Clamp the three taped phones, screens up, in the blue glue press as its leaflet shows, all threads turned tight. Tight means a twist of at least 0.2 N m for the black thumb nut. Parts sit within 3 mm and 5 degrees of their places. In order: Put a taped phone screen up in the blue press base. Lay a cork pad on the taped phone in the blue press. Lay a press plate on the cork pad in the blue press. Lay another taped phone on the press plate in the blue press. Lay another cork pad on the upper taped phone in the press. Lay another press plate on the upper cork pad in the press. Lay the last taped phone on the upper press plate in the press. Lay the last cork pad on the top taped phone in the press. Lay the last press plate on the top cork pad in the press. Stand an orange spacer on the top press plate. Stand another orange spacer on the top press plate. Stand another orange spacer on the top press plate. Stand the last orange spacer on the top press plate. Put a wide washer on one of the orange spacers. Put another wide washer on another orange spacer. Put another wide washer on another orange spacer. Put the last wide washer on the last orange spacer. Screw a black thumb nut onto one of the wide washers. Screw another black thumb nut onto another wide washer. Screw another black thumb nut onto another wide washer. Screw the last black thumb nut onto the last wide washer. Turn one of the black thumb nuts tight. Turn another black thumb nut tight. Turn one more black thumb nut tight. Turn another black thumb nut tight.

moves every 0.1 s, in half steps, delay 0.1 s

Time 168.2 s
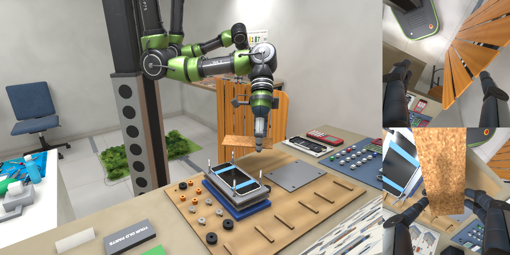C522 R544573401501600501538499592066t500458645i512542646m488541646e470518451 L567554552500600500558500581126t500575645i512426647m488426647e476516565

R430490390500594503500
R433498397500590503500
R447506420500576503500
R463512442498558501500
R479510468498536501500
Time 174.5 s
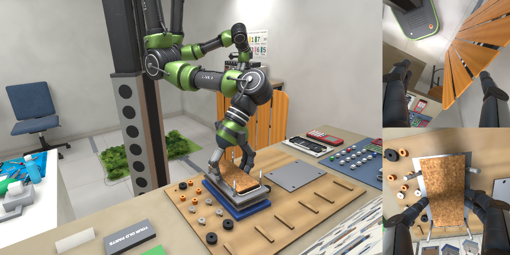C522 R521587383500600500590500544067t500458646i512542647m488542647e474517447 L567554552500600500558500581126t500575645i512426647m488426647e476516565

R502502493t500503500i500498500m500498500
Rt500501500i500499500m500499500
Rt500499500i500501500m500501500
Rt500498500i500502500m500502500
Rt500496500i500504500m500504500
Rt500495500i500505500m500505500
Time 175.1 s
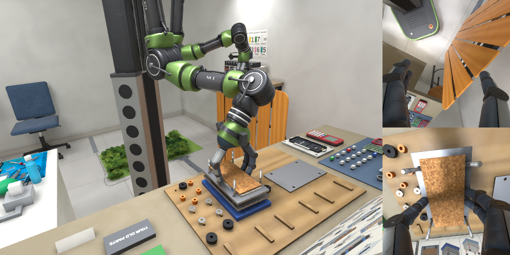C522 R522587381500600500590500543070t500456646i512543647m488543647e475517446 L567554552500600500558500581126t500575645i512426647m488426647e476516565

hold
Rt500497500i500503500m500503500
hold
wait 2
R498474501500492500500
R500450503500484500500t500495500i500505500m500505500
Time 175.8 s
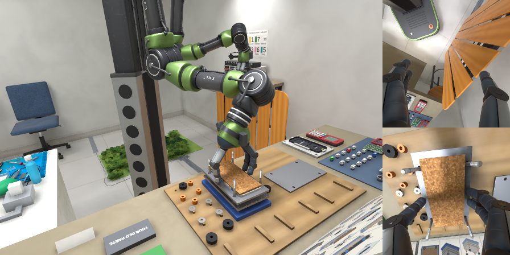C522 R522587381500600500590500544079t500451646i512548647m488548647e475517446 L567554552500600500558500581126t500575645i512426647m488426647e476516565

R505418503500470500500t500487500i500513500m500513500
R511402507500462500500t500486500i500514500m500515500
R522402511500456500500i500511500m500511500
R533412514500454500500
R549434519500452500500
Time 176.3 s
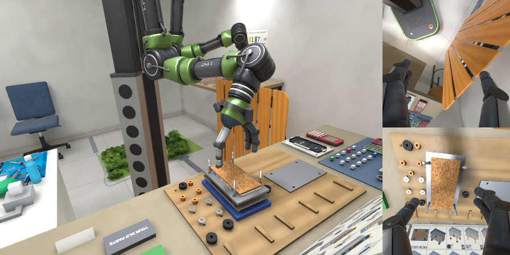C522 R524570382500600500578500563108t500437646i512562647m488562647e472517449 L567554552500600500558500581126t500575645i512426647m488426647e476516565

R560454523500450500500
R571474527500450500500
R581488529500452500500
R586496532500452500500
R588500534502452499500
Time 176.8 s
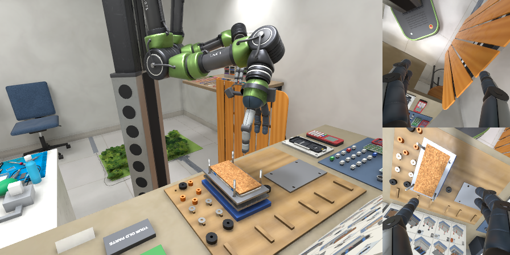C522 R538563387499600500552500585109t500437646i512563647m488563647e474517448 L567554552500600500558500581126t500575645i512426647m488426647e477516565

R588500534500450497500
R588502534500452497500
R585506534500452497500
R581510532502452499500
R573518528500452500500
